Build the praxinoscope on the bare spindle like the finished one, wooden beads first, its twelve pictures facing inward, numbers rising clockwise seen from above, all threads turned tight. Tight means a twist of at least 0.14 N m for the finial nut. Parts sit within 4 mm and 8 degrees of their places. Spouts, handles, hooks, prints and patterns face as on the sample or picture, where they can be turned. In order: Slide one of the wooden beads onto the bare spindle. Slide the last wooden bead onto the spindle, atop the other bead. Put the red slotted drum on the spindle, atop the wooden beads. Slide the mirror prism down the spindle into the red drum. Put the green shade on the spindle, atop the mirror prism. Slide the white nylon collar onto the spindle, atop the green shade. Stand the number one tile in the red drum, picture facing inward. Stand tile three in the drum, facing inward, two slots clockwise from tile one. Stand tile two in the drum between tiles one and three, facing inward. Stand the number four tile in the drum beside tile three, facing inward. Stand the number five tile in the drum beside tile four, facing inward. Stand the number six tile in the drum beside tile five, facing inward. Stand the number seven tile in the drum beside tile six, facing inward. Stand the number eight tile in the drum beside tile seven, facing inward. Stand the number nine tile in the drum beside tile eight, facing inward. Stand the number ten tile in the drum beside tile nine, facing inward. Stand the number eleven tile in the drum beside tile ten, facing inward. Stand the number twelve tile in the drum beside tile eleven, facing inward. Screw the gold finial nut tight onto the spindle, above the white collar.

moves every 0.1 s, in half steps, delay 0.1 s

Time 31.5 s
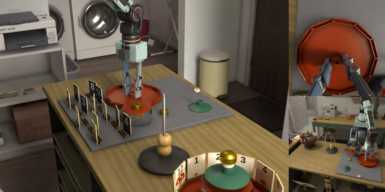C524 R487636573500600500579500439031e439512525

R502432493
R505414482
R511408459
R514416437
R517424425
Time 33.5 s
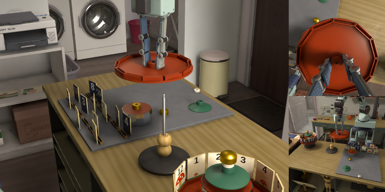C524 R505582493500600500580500440031e423482481

R521516409
R517514423
R514510442
R508506462
R503500483
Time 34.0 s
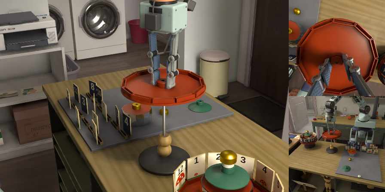C524 R510586472500600500580500440031e427487472

hold
R500498500
hold
R500500500
R500504500
R501508501
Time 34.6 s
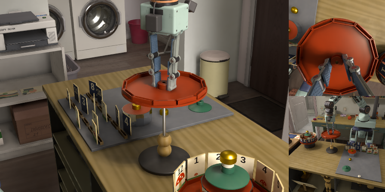C524 R510586470500600500580500440031e427487471

R499512501
R499512501
R500514500
R500514500
R500516500
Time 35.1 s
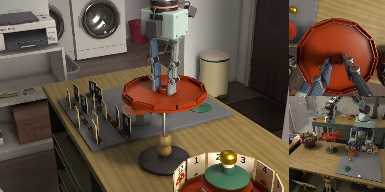C524 R510590470500600500580500440031e428488471

R500516500
R500522500
R501532499
R500544500
R500554500
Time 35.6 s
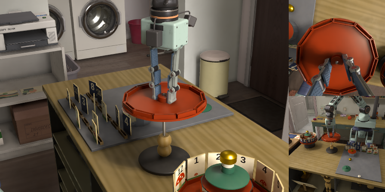C524 R510596471500600500580500440031e430490471

R500568500
R499574499
R500560500
R501540499
R500524500
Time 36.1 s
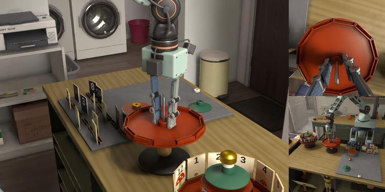C524 R510613470500600500580500440031e436497470

R500514500
R500508500
R500506500
hold
hold
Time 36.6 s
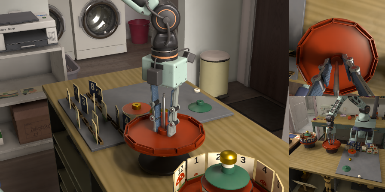C524 R510618470500600500580500440031e437499469

hold
R500500500499500501514
hold
R500500500500500500500
R499500499
hold
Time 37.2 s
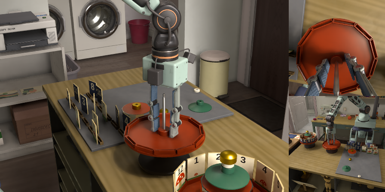C524 R510618470500600499580500440045e437499470

hold
R497494497
R492482488
R482464476
R470446462
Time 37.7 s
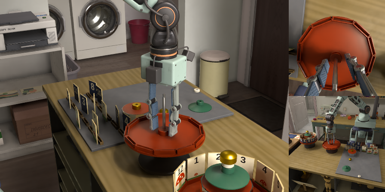C524 R509615469500600499580500440046e436498469

R457440472e451452483
R442446503
R440466541
R443490571
R447510589
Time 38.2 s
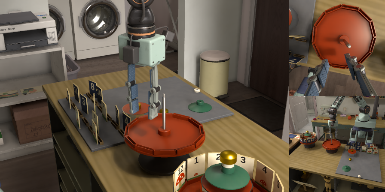C524 R496603470500600499580499440046e424485468

R451516591
R455518592
R461520595
R471522600
R485522597
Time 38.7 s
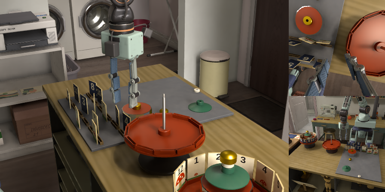C524 R484608496500600499580499440046e420479480

R503526596501502501500
R523528597
R532526588501500499500
R532522572
R528518556
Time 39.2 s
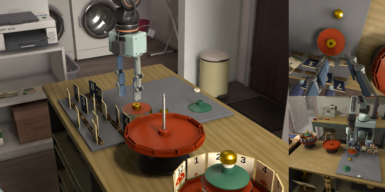C524 R487615521500600499580500439046e427485492

R520514539
R512508522
hold
hold
R500498500
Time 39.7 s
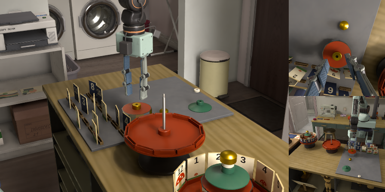C524 R491617528500600500580500439046e432490497

hold
hold
R500514500
R501530501
R501538501
R501534499
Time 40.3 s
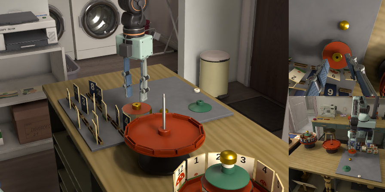C524 R491620528500600500580500439045e433492498

R501528499
R500520500
R500510500
hold
hold
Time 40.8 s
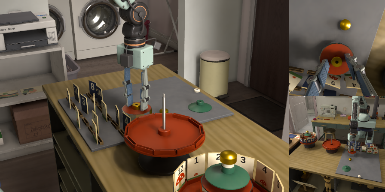C524 R492627528500600500580500439046e436495499

R500502500500500500473
hold
hold
hold
hold
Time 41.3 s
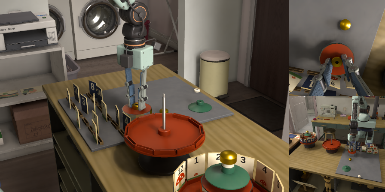C524 R492627528500600500580500439027e436495499

hold
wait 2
R500484500
R500466497
R505442487500502500500
R508424473500504500500
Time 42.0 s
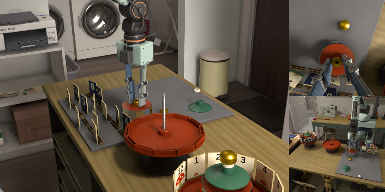C524 R492622528500600500580500439027e435493498

R512414461500506500500
R514410454500508500500
R517412451500508500500
R518412450499508501500
R518412447499510501500e474478470
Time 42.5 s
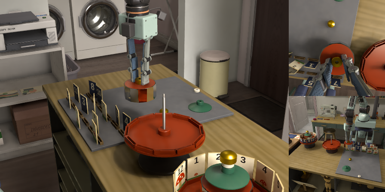C524 R495599516501600500575499434027e425483491

R518412447500510500500e475480471
R520418442500508500500
R521422435500508500500
R524442424500510500500
R529462414500510500500
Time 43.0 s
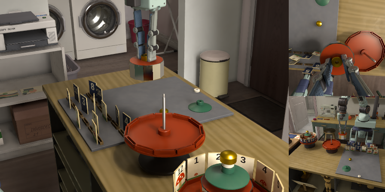C524 R501577500500600500570500428027e419478484

R532486406500510500500
R531504407500508500500
R527512416500508500500
R523512431499506499500
R515510452499504499500
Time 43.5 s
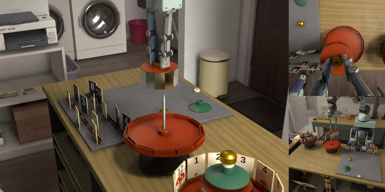C524 R508575476500600501563501423027e423482476

R509506469
R505502485500502500500
hold
hold
hold
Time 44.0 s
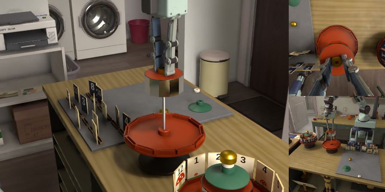C524 R510576470500600500562500421027e425485473

hold
R501506501
R500512503499500501500
R500516503
R500516500
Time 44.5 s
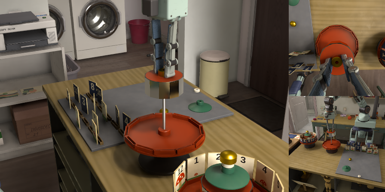C524 R510578471500600500562500421027e425485474

R499514499
R499514499
R500516500
R500518500
R500524500
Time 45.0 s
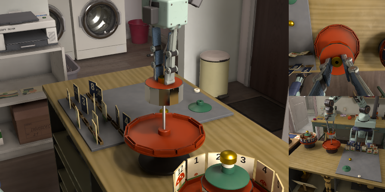C524 R510583471500600500562500421027e427486474

R500530500
R500544500
R500554500
R500558500
R500556500
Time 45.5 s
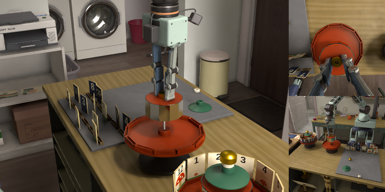C524 R510594471499600500562500421027e429489473

R500542500
R500526500
R500514500
R500510500
R500506500
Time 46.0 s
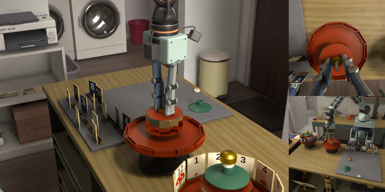C524 R510603470500600500562500421027e433492472

R500504500
hold
hold
hold
R500500500500502500514
hold
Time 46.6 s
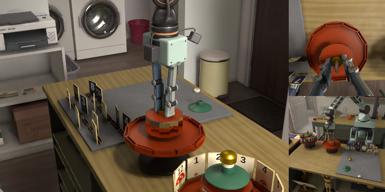C524 R510604470500600500562500421027e433493472

hold
hold
R500492500
R500478500
R507470516501500499500
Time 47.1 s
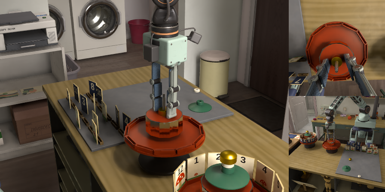C524 R510603470500600500561500421042e433493472

R516470543
R527482569503498494500
R535502586506500492500
R537516591507500490500
R539522596507500490500
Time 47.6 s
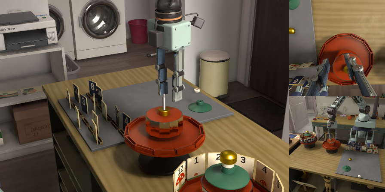C524 R515598484503600503561500421042e433492477

R537526594507500490500
R539528593509500489500
R539532593509500489500
R536536590509500489500
R535542591509500489500
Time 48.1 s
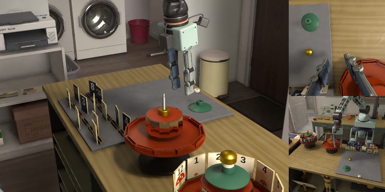C524 R526605509512599509561500421042e440499486

R536544587509502489500
R535546583509502489500
R535546583509500489500
R532544580506500489500
R528538567506500489500
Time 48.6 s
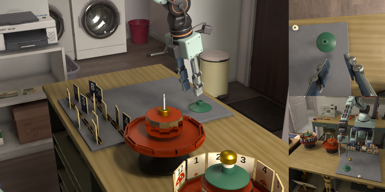C524 R536617533521596517561501421042e447510496

R521528551506500492500
R515520536504500496500
R509512521503500497500
hold
hold
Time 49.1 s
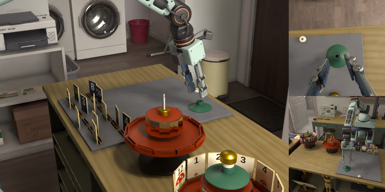C524 R541625546527594520561500421042e450519503

R500498500
hold
R503506503
R507520504
R510532504
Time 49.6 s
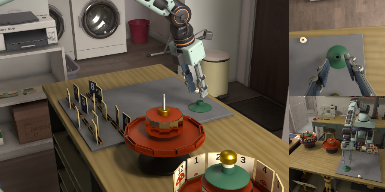C524 R541625547527594521561500421042e450519503

R511536506
R510530507
R507522504
R504514502
hold
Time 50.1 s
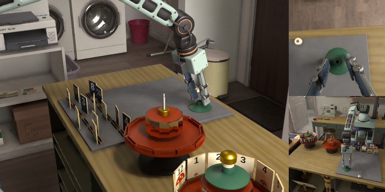C524 R544633548527594521561500421042e452527505

hold
R500500500500500500473
hold
hold
hold
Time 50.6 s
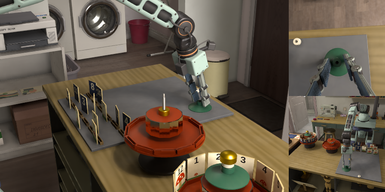C524 R544634548527594521561500421032e452528505

hold
hold
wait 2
R500484500
R500466497
R491444479
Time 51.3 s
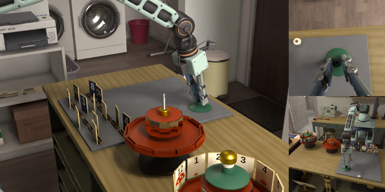C524 R544633548527594521561500421023e452527505

R481432457
R473426440e474422447
R469428433
R469430427
R468430426
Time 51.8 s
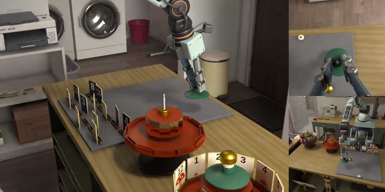C524 R539615536528594521561500421023e446509495

R468430426
R466432424
R465436423
R465442420
R465448414
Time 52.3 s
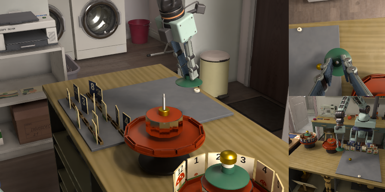C524 R530597516527594521561500421023e434492481

R462454414
R461462410
R460468408
R458472404
R460474408
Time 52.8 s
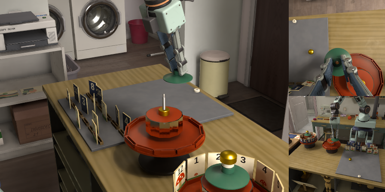C524 R519585492527594521561500421023e421482470

R465484417
R471496431
R480508453
R489516474500500500500
hold
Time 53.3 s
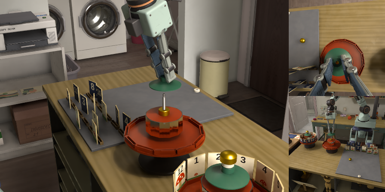C524 R510582471527594521561500421023e412478462

hold
R500500500
hold
R500502500
R500506500
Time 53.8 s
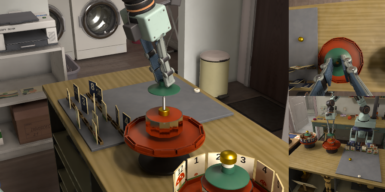C524 R510584470527594521561500421023e412479462

R500510500
R500512500
R500514500
R500516500
R500516500
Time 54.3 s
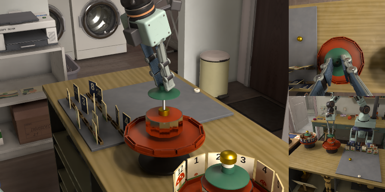C524 R510587470527594521561500421023e413480461

R500516500
R500518500
R500524500
R500530500
R500526500
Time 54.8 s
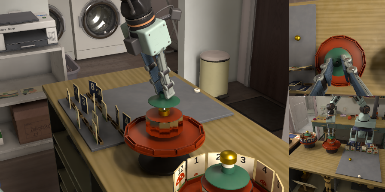C524 R510592470527594521561500421023e415481460

R500518500
R500512500
R500508500
R500504500
R500504500
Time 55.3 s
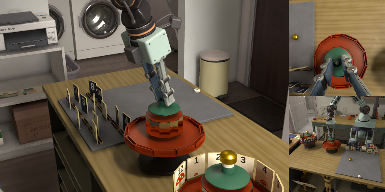C524 R510596470527594521561500421023e417483459

hold
hold
hold
R500500500500500500514
hold
hold
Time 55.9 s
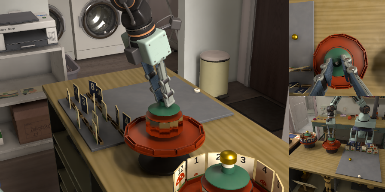C524 R510597470527594521561500421025e417483459

hold
hold
hold
R500490500
R500474500
R503456509
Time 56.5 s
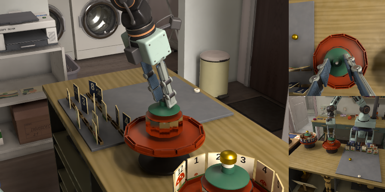C524 R510596470527594521561500421037e417483459

R506442524
R514456550500502500500
R522494578500504500500
R529526597501504499496
R529538600501504499500
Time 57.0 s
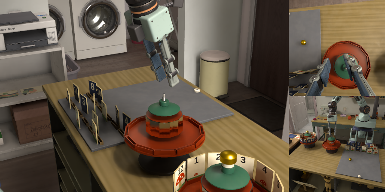C524 R513587480527594520560500420037e416480466

R527540595501504499500
R527540598501504499500
R527540595500506497500
R526540597502506496500
R526540597502504496500
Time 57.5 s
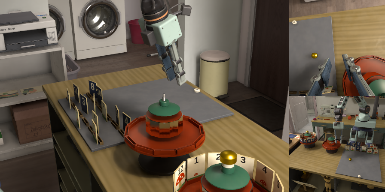C524 R520597507529593520556500417033e427485478

R527540595500504497500
R529540597501504499500
R527540598503504497500
R527540595502506496500
R527538595
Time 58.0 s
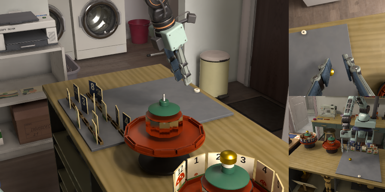C524 R528609534532593521553501415033e437495494

R527540598500504497500
R529542597502506496500
R526540597
R526540597502504496500
R528538590502504496500
